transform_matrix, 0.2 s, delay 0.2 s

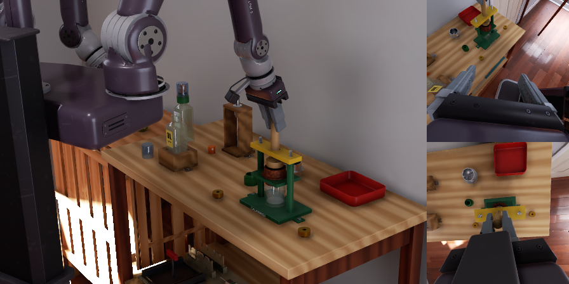R 443 -293 229, 34 -9 -94, -28 -96 0, 21. L 281 8 285, 17 -66 -73, -98 -18 -7, 94. Base. Camera -990 -1099 813, 77 53 -36, 56 -83 -3
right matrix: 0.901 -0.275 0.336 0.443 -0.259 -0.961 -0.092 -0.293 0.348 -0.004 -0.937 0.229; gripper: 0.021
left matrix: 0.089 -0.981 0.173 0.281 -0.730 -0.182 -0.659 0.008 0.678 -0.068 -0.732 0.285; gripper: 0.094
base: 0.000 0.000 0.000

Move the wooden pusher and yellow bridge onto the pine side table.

right matrix: 0.902 -0.275 0.333 0.443 -0.259 -0.962 -0.091 -0.293 0.346 -0.004 -0.938 0.264; gripper: 0.000
left matrix: 0.089 -0.981 0.173 0.281 -0.731 -0.182 -0.658 0.008 0.677 -0.068 -0.733 0.285
